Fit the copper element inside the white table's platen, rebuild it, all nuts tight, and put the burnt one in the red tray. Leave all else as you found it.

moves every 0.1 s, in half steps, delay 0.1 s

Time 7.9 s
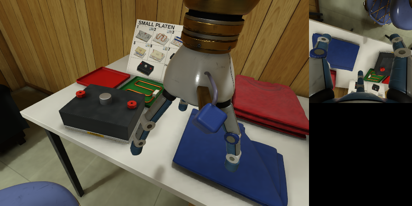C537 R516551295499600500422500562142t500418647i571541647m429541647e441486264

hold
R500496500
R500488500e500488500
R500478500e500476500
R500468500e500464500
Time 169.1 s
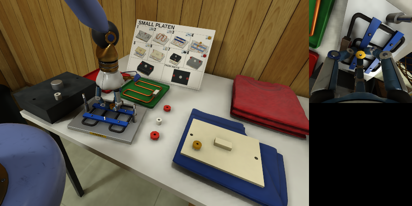C537 R468593366499600500486500401019t500482647i515509646m484508647e436464332

R501498502500384500500t500514493i484489490m518492490e543488487
R501498502499384498500t500516492i482488489m520491488
R501498502502384499500
R501496502500384500500t500515493
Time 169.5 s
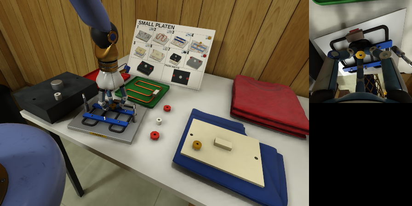C537 R468593366500600499558499419019t500483646i515509646m484508646e442463330

R501496502500384500500
R501498502500386500500
R501496502500386500500
R501496502500384500500
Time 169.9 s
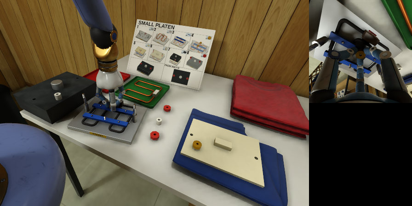C537 R468593366500600499600500491019t500483646i514509646m484508646e449462327

R501496502500384500500
R501496502500384500500i483487489m521492488e543498482
R499496503500384500500
R499496503500384500500
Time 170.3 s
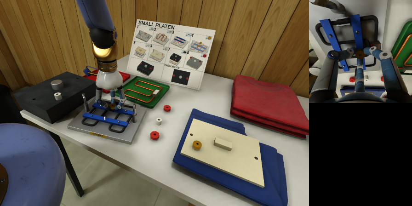C537 R468593366501600499563500578019t500482647i514509646m484508646e459461324

R498496501500384500500
R500496500500384500500
R500498500500384500500
R500496500500384500500
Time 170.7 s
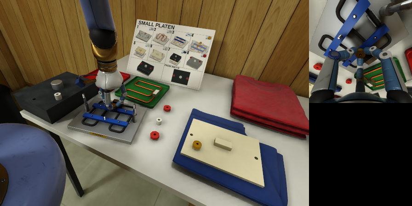C537 R468593366501600500492500600019t500482647i515508646m484508646e465462321

R500496500500384500500t500516492m521493489
R500498500500384500500
R500496500500386500500
R499496498499386498500
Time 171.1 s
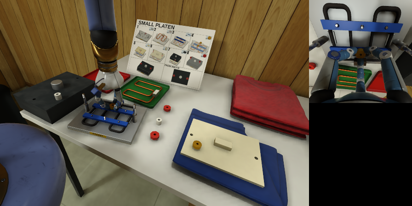C537 R468593366500600500419500558019t500482647i516508646m485509646e473464318

R499498498499384498500e544520481
R499496498500384500500m519491489
R502496499500384500500
R502498499500384500500
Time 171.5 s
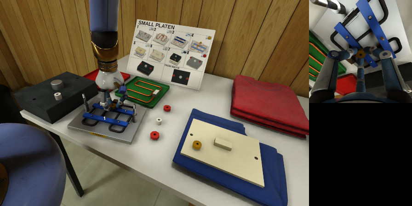C537 R468593366500600500403500476019t500483647i516508646m485509646e482468314

R502496499499384498500
R502496499499384498500
R502498499500384500500
R502496499500384500500
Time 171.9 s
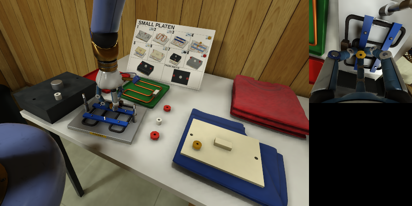C537 R468593366500600500456500410019t500483646i515509646m485509646e489473312

R502496499500410500500
R503498501500456500500e514514493
hold
hold
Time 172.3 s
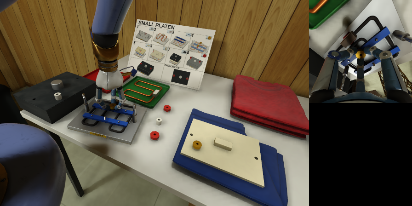C537 R468593366499600500507500400019t500483646i515509646m484509647e494478309

hold
Rt500508497i490493495m511495495
Rt500499500i499500500m501500500
Ri501500500m499500500
R502498499t500499500i502500500m499501500
Rt500498499i502501499m500501499
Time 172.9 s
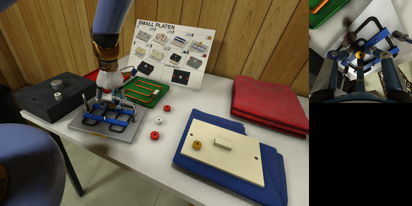C537 R468593367499600500507500400023t500481647i516510647m482510648e495478309

Rt500498500i503501500m499501499
Rt500494500i505503500m496503499
Rt500495500
Rm498502500
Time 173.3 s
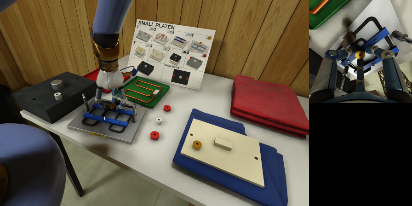C537 R468593366499600500506500400030t500477647i519511647m479512647e495478309

hold
R500498500500526500500
R498496501500572500500
R497494499500604500500
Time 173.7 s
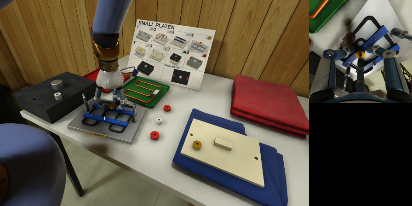C537 R468593367499600500492500400034t500475646i521513647m478513647e494477309

R497496499500614500500m500499500
R499498498500616500500e472476512
R500500500501616502500
R500500500501616502500
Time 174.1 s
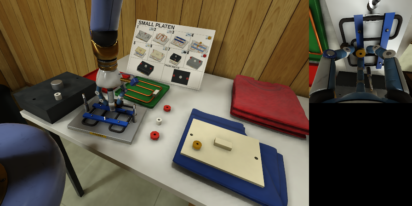C537 R468592366500600500420500441034t500475646i521513647m478512647e487471312

R500500500500616500500
R500498500500616500500
R500498500500616500500
R500498500501616502500
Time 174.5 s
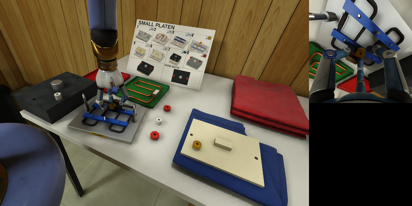C537 R468592366500600501403500523034t500475646i521513647m478512647e479466315

R500500500501616502500
R499500498500616500500
R500498500500616500500
R500498500501614502500
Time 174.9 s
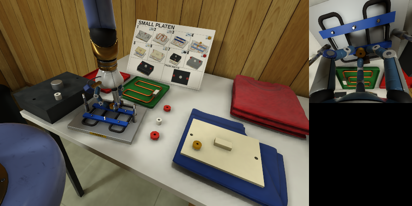C537 R468592366501600500455500589034t500475646i521513647m478512647e471463319

R500500500501614502500
R500500500498616501500
R500500500498616501500
R500500500500616500500
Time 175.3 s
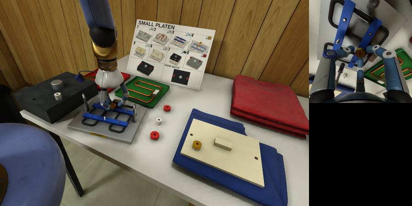C537 R468592366500600500539500592034t500475646i521513647m478512647e462461322

R500498500502614499500
R500498500500614500500
R500500500501616502500e473500509
R500502500500616500500
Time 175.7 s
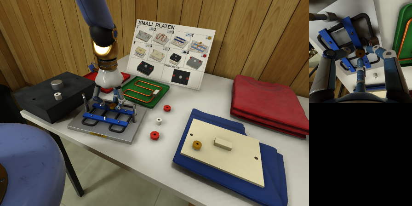C537 R468592366500600499595500530034t500475646i521513647m478512647e454460325

R499500498500614500500
R499498498500614500500
R502500499500616500500
R500500500500616500500
